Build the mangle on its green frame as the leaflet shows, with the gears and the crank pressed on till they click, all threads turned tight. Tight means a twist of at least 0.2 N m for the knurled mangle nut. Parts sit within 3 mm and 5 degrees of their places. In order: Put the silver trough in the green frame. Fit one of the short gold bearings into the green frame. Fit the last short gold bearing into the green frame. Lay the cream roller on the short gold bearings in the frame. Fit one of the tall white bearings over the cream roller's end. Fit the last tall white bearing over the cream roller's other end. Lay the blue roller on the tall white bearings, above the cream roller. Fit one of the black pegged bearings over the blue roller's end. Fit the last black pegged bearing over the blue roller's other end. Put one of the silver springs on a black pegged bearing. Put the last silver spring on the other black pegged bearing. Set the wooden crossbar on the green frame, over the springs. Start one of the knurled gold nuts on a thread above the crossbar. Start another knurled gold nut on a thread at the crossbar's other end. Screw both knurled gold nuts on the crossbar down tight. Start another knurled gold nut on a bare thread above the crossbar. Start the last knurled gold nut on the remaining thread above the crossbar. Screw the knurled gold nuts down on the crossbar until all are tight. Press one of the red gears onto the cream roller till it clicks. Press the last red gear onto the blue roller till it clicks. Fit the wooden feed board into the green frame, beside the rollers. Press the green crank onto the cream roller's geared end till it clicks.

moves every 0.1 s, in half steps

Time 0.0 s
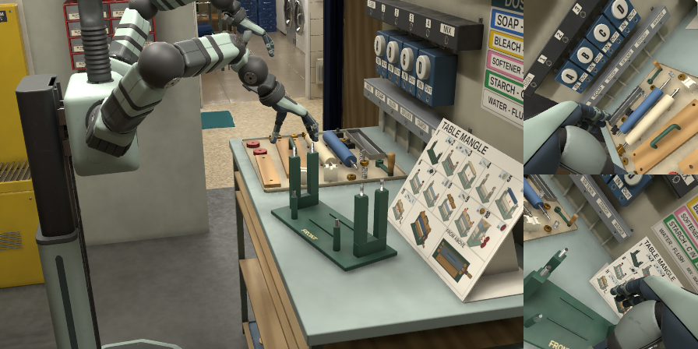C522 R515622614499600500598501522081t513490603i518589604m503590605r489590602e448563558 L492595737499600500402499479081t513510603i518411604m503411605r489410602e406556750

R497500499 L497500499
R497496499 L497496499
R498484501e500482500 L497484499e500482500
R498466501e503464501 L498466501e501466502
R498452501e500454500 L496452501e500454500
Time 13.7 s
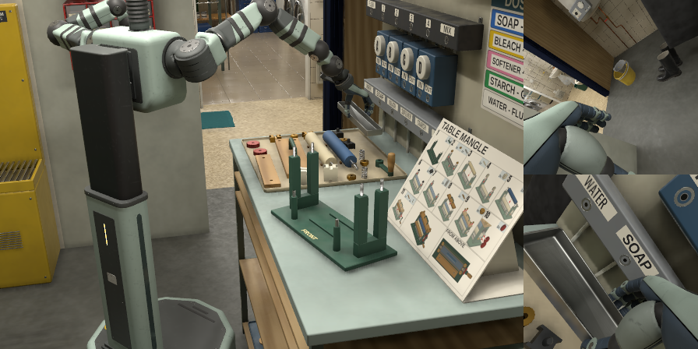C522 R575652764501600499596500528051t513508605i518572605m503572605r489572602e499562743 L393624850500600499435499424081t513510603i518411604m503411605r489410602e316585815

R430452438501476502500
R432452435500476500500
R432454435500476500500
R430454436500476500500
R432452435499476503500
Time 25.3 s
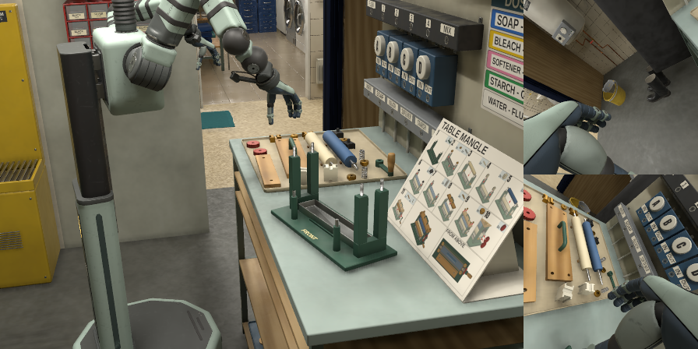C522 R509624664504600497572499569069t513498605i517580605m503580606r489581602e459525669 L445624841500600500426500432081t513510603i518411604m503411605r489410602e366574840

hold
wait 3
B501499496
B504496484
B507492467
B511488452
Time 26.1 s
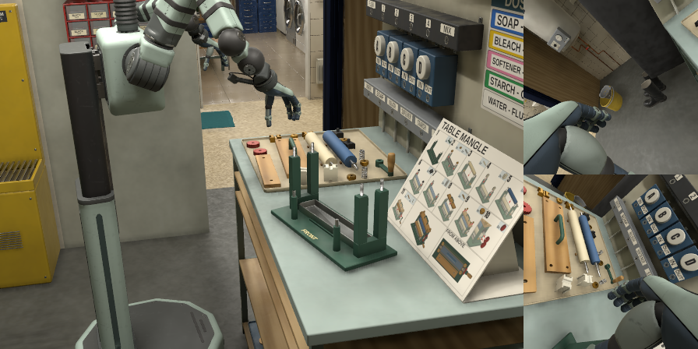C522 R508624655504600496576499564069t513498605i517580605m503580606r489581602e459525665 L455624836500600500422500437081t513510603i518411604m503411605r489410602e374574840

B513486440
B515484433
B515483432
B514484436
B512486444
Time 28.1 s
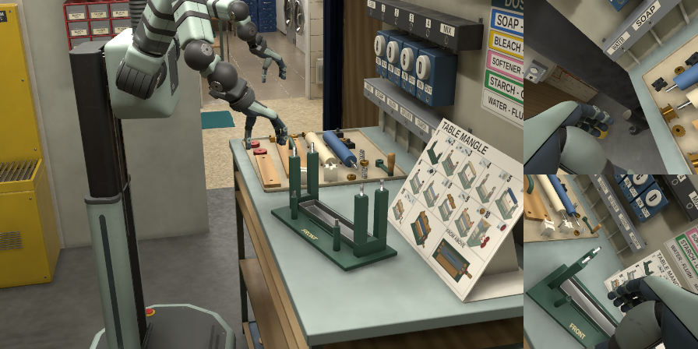C522 R497624613502600496592499538069t513498605i517580605m503580606r489581602e452525636 L507629800499600500416499445067t513500604i518422605m503421605r490420602e436563824

L530534497500462500500t500489500i500510500m500511500r500511500
L530534495500462500500t500489500i500510500m500511500r500511500e579448438
L532534494499464498500t500493500e577454430
L530534497501464497500t500493500i500503500m500501500r500505500e575468431
L530532497499462498500t499500500i500501500m500501500r500501500e573490438
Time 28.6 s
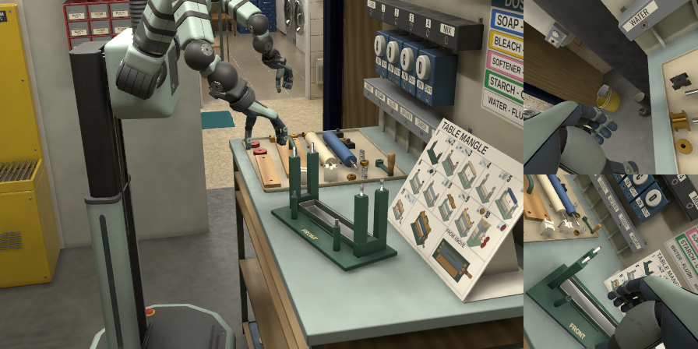C522 R497624612502600496592499538069t513498605i517580605m503580606r489581602e452525636 L516638799499600500440500420043t513488604i518433605m503432605r490433602e456550807

L530534497499462498500t500498500i500504500m500504500r500503500
L530534497499464498500t500497500i500503500m500502500
L529534497500464500500t501486498i500508499m500504499e559518442
L530534497500462500500t500498500i500501500m500502500e558518436
L530534495502462499500t500495499i500504499m500503499e554526439
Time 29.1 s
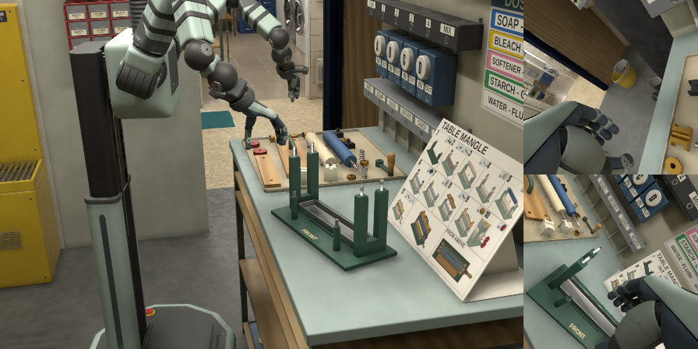C522 R497624612502600496592499538069t513498605i517580605m503580606r489581602e452525636 L524647798500600500472500404031t513481604i518438605m504436605r490436602e473554792

L530534495502464499500t500505501i500498501m500500501e549532441
L530534497500464500500i500498500e544536440
L531534499499464498500e542544445
L529534497499464498500t500502500i500499500
L527532498500466500500
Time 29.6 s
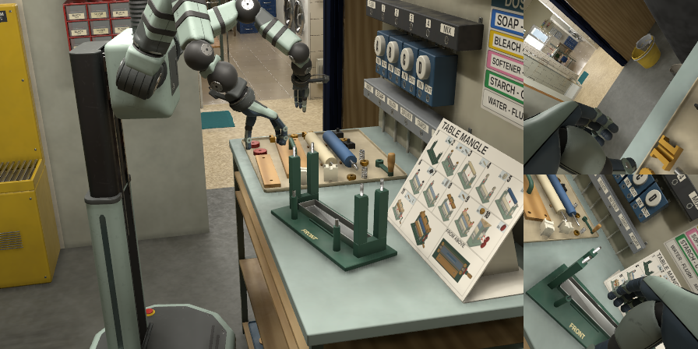C522 R497624612502600496592499538069t513498605i517580605m503580606r489581602e452525636 L533656797500600500505500400036t513485605i518436605m504436606r490436602e485565777

L520526498500474500500e526546454
L514518498500482500500e517532461
L506508498501490497500
hold
L498502501500500500500
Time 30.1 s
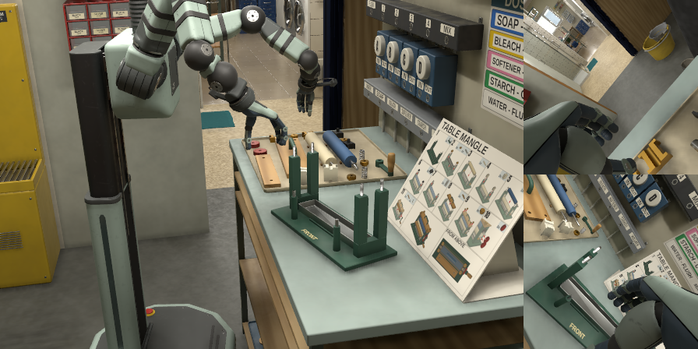C522 R497624612502600496592499538069t513498605i517580605m503580606r489581602e452525636 L536659797500600500517500402036t513485604i518436605m504436606r490436602e489572770

hold
hold
L503518501
L507538502
L509558503
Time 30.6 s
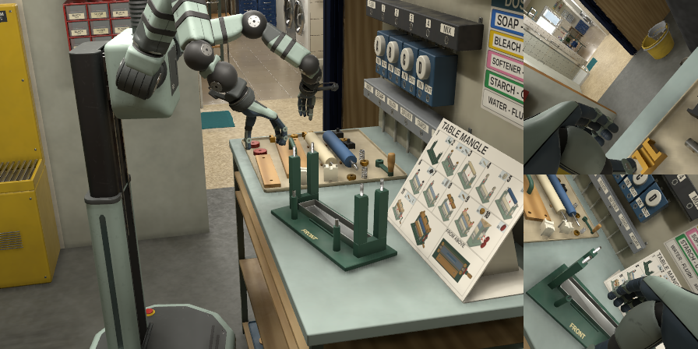C522 R497624612502600496592499538069t513498605i517580605m503580606r489581602e452525635 L537665797500600500517500402036t513485604i518436605m504436606r490436602e490576768

L511568503
L507564502
L501552502500500500500
L498538501
L497526499
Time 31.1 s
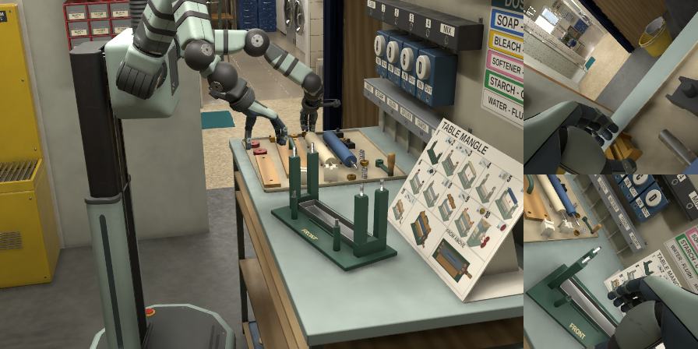C522 R497624612502600496592499538069t513498605i517580605m503580606r489581602e452525636 L539679797499600500517500402036t513485604i518436605m504436606r490436602e492590765

L498514494
L499506490
L500506485
L500508487
L500508494m500501499
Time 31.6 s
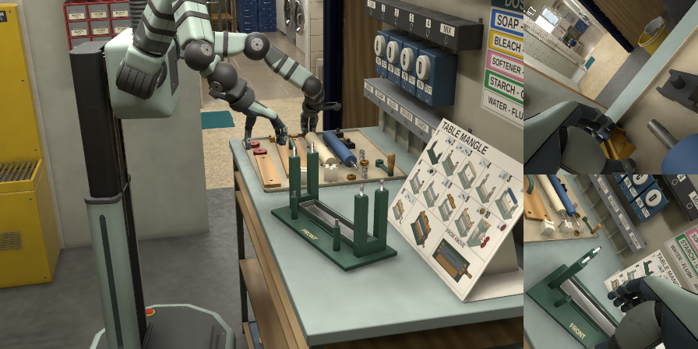C522 R497624612502600496592499538069t513498605i517580605m503580606r489581602e452525636 L539681794499600500517500402037t513485604i518436605m503436606r490436602e492593763

L499504503
hold
hold
hold
L497500503
L495502506500502500500
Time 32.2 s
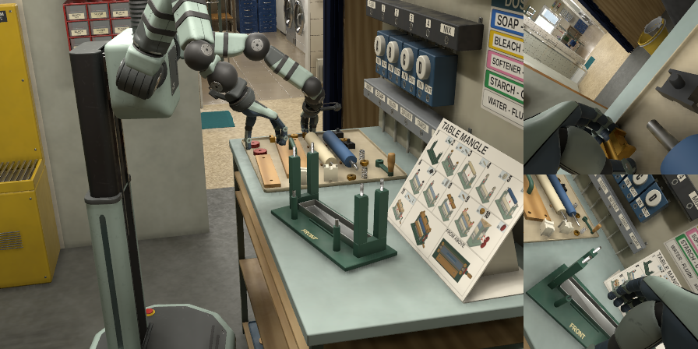C522 R497624612502600496592499538069t513498605i517580605m503580606r489581602e452525636 L539681795499600500517500402036t513485604i518436605m504437605r490436602e492593763

L495502506
Lm500498501
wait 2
Lt500497500i500503500m500502501r500504500
Lt500495500i500505500m500504500r500505500
Li500505500m500504500r500505500
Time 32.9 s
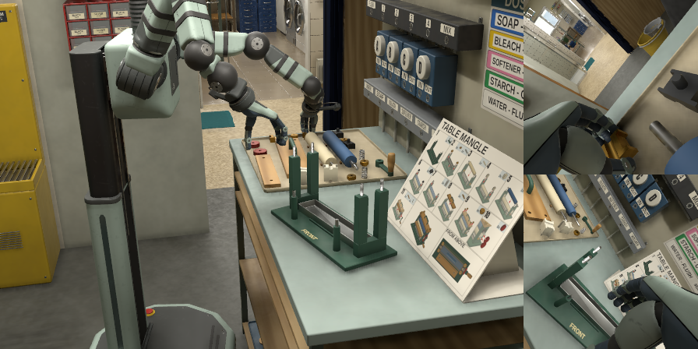C522 R497624612502600496592499538069t513498605i517580605m503580606r489581602e452525635 L539681796499600500517500401032t513484604i518439605m504439605r490438602e492593764

Lt500496500i500505500m500505500r500505500
Lt500501500i500505500m500504500r500505500
Lt500495499i500503499m500501500r500506500
Lt501485496i500507498m500502499r500504500
Lt502474492i500510496m500504498r500503499
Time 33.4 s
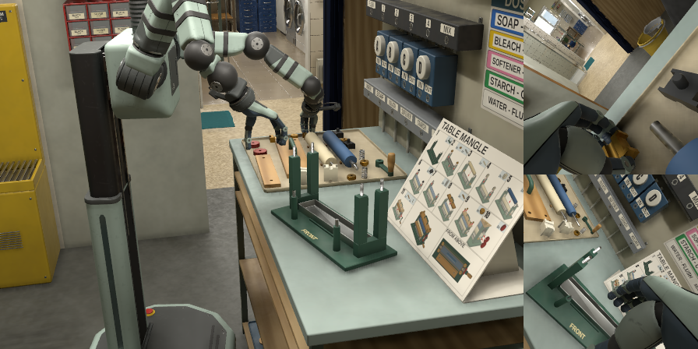C522 R497624612502600496592499538069t513498605i517580605m503580606r489581602e452525636 L538681796499600500517500401026t513482604i518444605m504443605r489444603e492593764

L498490501t502473491i500512496m500505498r500504499
L498472501i499514496m500507498
L498446501
L498420501r501505498
L494410495497508499500i500515495
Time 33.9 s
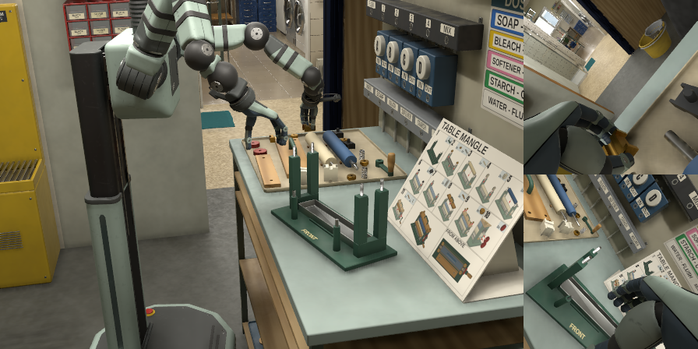C522 R497624612502600496592499538069t513498605i517580605m503580606r489581602e452525636 L539670796499600500516500401024t514479604i517443605m503443605r489445603e491583766

L489416491498518501500
L485434486500528500500
L482456483500534500500
L481470481500538500500t499475491r500503499
L481476481501538502500
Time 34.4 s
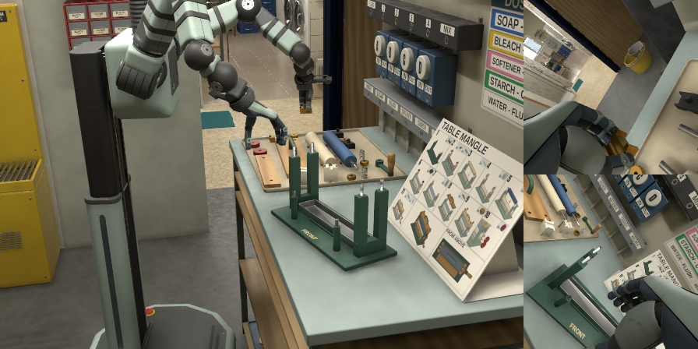C522 R497624612502600496592499538069t513498605i517580605m503580606r489581602e452525635 L535654792500600500490500400023t514480604i517443605m503444605r490445602e485562773

L481476481500538500500
L481476481500538500500
L482474483500538500500
L482474483500538500500
L481474481500538500500
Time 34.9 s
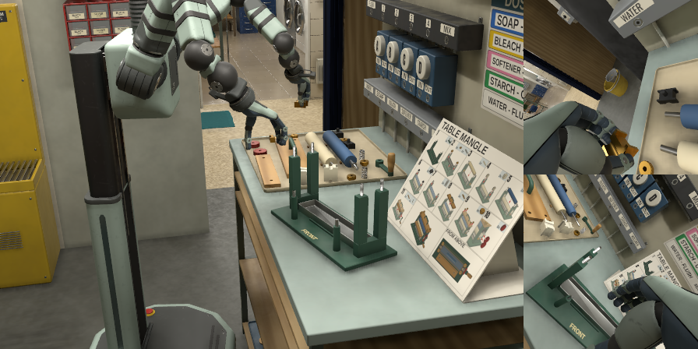C522 R497624612502600496592499538069t513498605i517580605m503580606r489581602e452525635 L531648787499600500456500410023t513480604i517443605m503444605r489444602e478551778

L480476481500538500500
L480476483500536500500
L482474483500536500500
L481474481500538500500e463478535
L481476481500538500500
